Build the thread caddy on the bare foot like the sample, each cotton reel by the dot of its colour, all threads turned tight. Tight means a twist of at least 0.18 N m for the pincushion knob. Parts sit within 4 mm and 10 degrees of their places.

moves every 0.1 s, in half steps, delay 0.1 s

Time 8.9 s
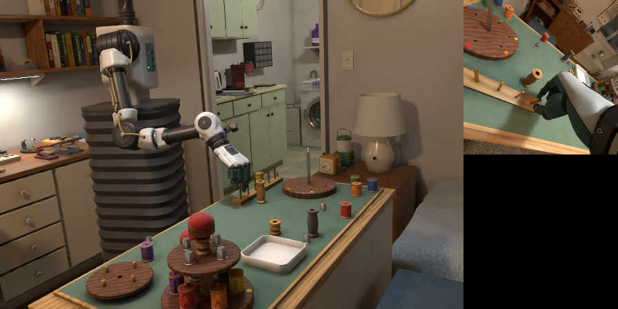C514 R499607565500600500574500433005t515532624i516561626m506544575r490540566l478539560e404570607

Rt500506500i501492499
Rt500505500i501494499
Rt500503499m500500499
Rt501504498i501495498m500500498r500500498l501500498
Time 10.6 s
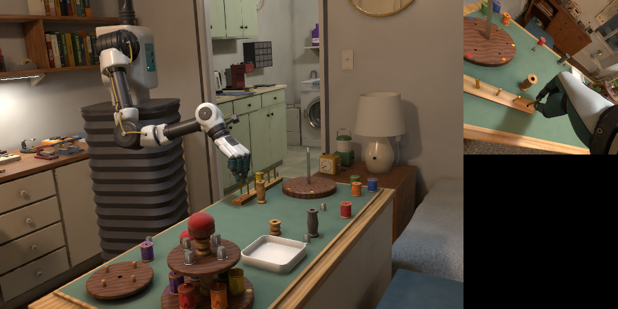C514 R501597565500600500572500431000t515537624i516554626m506544570r490541563l479540556e408569607

R541434524501522502500
R553452533500522500500
R570476542500522500500
R582498548500520500500
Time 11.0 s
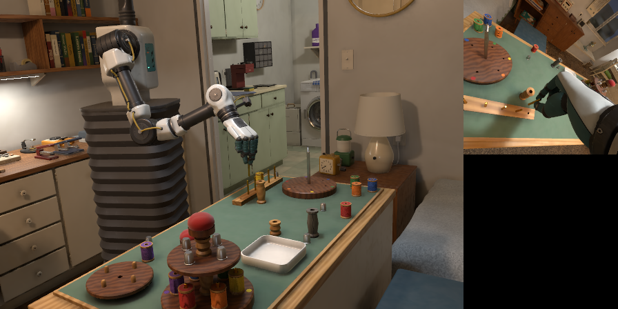C514 R510585571500600500562500421000t515537624i516554626m506544570r490541563l479540556e425567616

R590516555500518500500
R590528555500516500500
R586534553500514500500
R581536549500514500500
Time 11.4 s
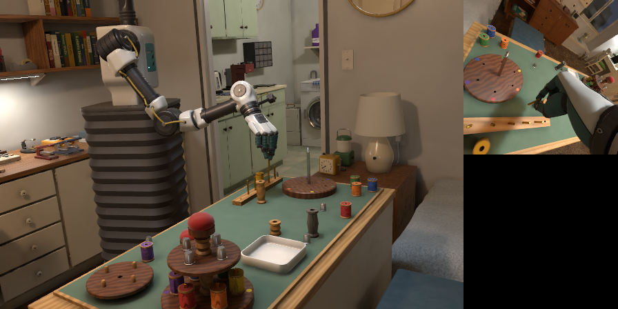C514 R528588582499600501552501414000t515537624i516554626m506544570r490541563l479540556e441559628

R570534545500512500500
R555530536499510498500
R537526522499508498500
R521520514
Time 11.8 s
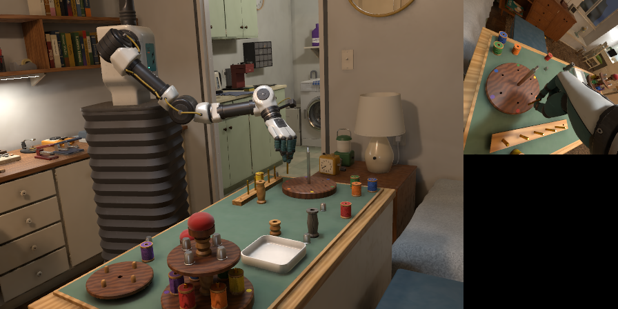C514 R542594591499600500545501411000t515537624i516554626m506544570r490541563l479540556e452550632

R506510505
hold
hold
hold
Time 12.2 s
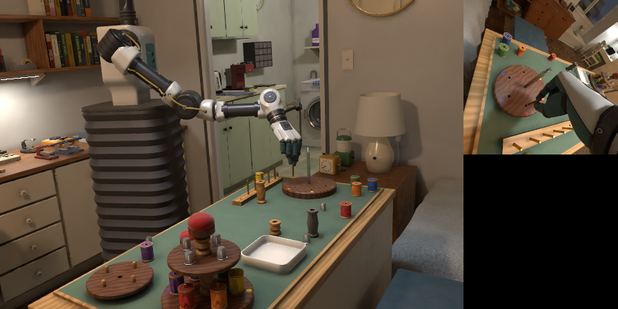C514 R544596592499600500544500410000t515537624i516554626m506544570r490541563l479540556e453548633

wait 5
R493504498
R494508499
R494510499
R494510499
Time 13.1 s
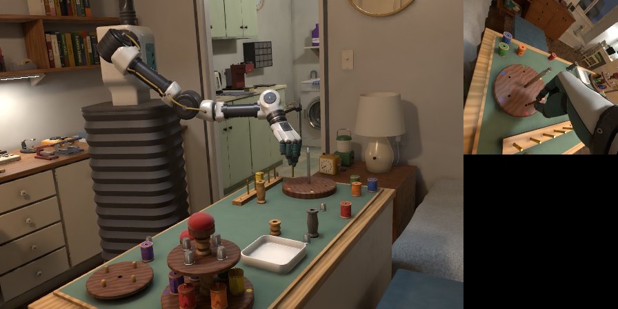C514 R544598592499600500544500410000t515537624i516554626m506544570r490541563l479540556e453548633

R494510499499500498500
R493510500
R493510500497500500500
R493510500
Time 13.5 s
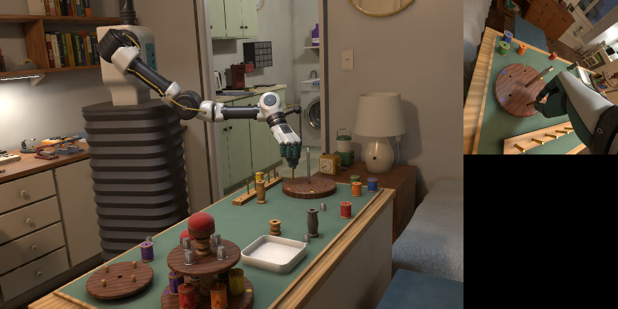C514 R544599592500600499544499410000t515537624i516554626m506544570r490541563l479540556e453549633

R494510499
R493506498
R492504496
R492504496500502500500
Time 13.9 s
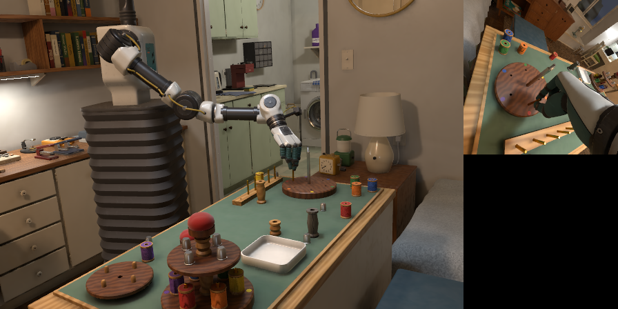C514 R544601592499600498544499410000t515537624i516554626m506544570r490541563l479540556e452549633

R494504495
R494504495
R492504496
R493506498
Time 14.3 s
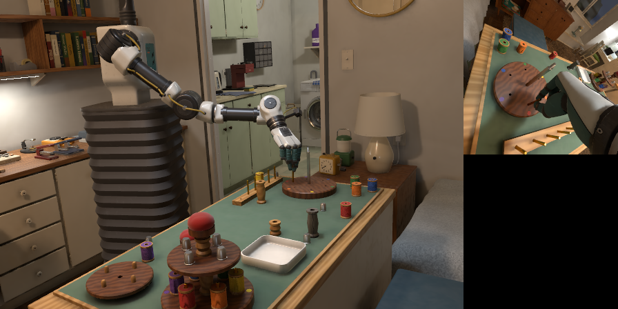C514 R544602592499600498543499410000t515537624i516554626m506544570r490541563l479540556e453549633

R494508499
R494508499
R493508500
R493506500
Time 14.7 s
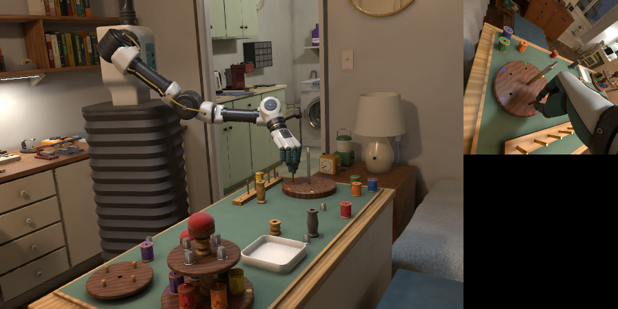C514 R544603592499600498543499410000t515537624i516554626m506544570r490541563l479540556e453549633

R493508498
R493508498
hold
hold
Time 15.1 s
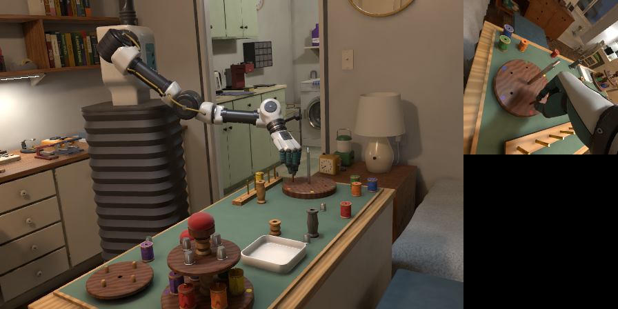C514 R544605592499600498543499410000t515537624i516554626m506544570r490541563l479540556e453549632

hold
hold
hold
R493500500
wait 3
